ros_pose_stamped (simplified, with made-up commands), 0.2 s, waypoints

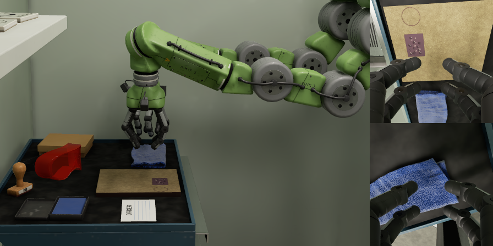R 648 -93 68, -1 7 -100, -30 -95 -7, 32, tips 19 -24 147, 18 24 146, -18 24 147, -18 -24 147. L 625 206 117, 0 -14 -99, 100 3 0, 26, tips 18 21 146, 18 -21 147, -18 -21 146, -18 21 146. Camera 483 1643 518, 3 -97 -24, -100 -4 2
right_pose: {position: {x: 0.6484, y: -0.0932, z: 0.0681}, orientation: {x: -0.988, y: 0.149, z: 0.008, w: 0.035}}
right_gripper: {position: 0.0325}
right_thumb: {thumb_x: 0.0186, thumb_y: -0.0241, thumb_z: 0.1466}
right_index: {index_x: 0.0184, index_y: 0.0244, index_z: 0.1463}
right_middle: {middle_x: -0.0184, middle_y: 0.0238, middle_z: 0.1469}
right_ring: {ring_x: -0.0184, ring_y: -0.0237, ring_z: 0.1470}
left_pose: {position: {x: 0.6251, y: 0.2064, z: 0.1173}, orientation: {x: 0.694, y: 0.717, z: -0.049, w: 0.048}}
left_gripper: {position: 0.0260}
left_thumb: {thumb_x: 0.0184, thumb_y: 0.0212, thumb_z: 0.1464}
left_index: {index_x: 0.0184, index_y: -0.0208, index_z: 0.1467}
left_middle: {middle_x: -0.0184, middle_y: -0.0211, middle_z: 0.1463}
left_ring: {ring_x: -0.0184, ring_y: 0.0212, ring_z: 0.1465}

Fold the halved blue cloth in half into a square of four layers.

right_pose: {position: {x: 0.6456, y: -0.0939, z: 0.0652}, orientation: {x: -0.997, y: 0.071, z: 0.005, w: 0.016}}
right_gripper: {position: 0.0320}
right_thumb: {thumb_x: 0.0187, thumb_y: -0.0239, thumb_z: 0.1466}
right_index: {index_x: 0.0184, index_y: 0.0241, index_z: 0.1462}
right_middle: {middle_x: -0.0184, middle_y: 0.0241, middle_z: 0.1470}
right_ring: {ring_x: -0.0184, ring_y: -0.0240, ring_z: 0.1471}
left_pose: {position: {x: 0.6230, y: 0.2271, z: 0.1133}, orientation: {x: 0.695, y: 0.717, z: -0.040, w: 0.038}}
left_gripper: {position: 0.0258}
left_thumb: {thumb_x: 0.0184, thumb_y: 0.0211, thumb_z: 0.1464}
left_index: {index_x: 0.0184, index_y: -0.0212, index_z: 0.1465}
left_middle: {middle_x: -0.0184, middle_y: -0.0212, middle_z: 0.1463}
left_ring: {ring_x: -0.0184, ring_y: 0.0214, ring_z: 0.1464}
